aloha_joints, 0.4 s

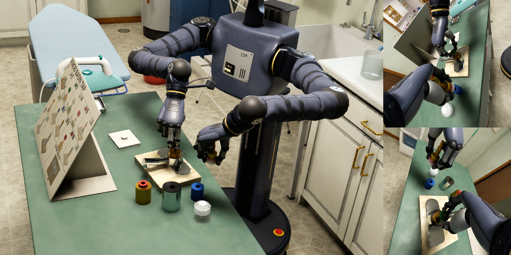R joints 83 3 -71 80 56 -78 38, 575 129 105, 1 -2 -100, 82 58 -1, 22, tips 15 26 125, 24 63 126, 6 63 125, -10 42 58, -22 41 52. L joints 98 52 -88 69 123 -80 -59, 597 295 137, 0 0 -100, -25 97 0, 22, tips 15 -27 125, 24 -64 125, 6 -64 125, -10 -43 56, -22 -42 51. Torso joints 630. Camera 1540 1027 919, -66 -57 -50, -68 73 6
[1.710, 0.901, -1.537, 1.200, 2.150, -1.389, -1.024, 0.23, 0.015, -0.027, 0.125, 0.024, -0.064, 0.125, 0.006, -0.064, 0.125, -0.010, -0.043, 0.056, -0.022, -0.042, 0.051, 1.446, 0.047, -1.243, 1.396, 0.975, -1.367, 0.662, 0.23, 0.015, 0.026, 0.125, 0.024, 0.063, 0.126, 0.006, 0.063, 0.125, -0.010, 0.042, 0.058, -0.022, 0.041, 0.052, 0.630]

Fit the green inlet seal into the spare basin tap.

[1.711, 0.901, -1.537, 1.199, 2.149, -1.389, -1.024, 0.07, 0.016, -0.039, 0.122, 0.023, -0.059, 0.124, 0.006, -0.058, 0.123, -0.010, -0.043, 0.056, -0.021, -0.042, 0.051, 1.423, 0.052, -1.260, 1.402, 0.957, -1.346, 0.669, 0.08, 0.016, 0.034, 0.123, 0.023, 0.057, 0.124, 0.006, 0.060, 0.125, -0.010, 0.042, 0.059, -0.021, 0.041, 0.053, 0.629]
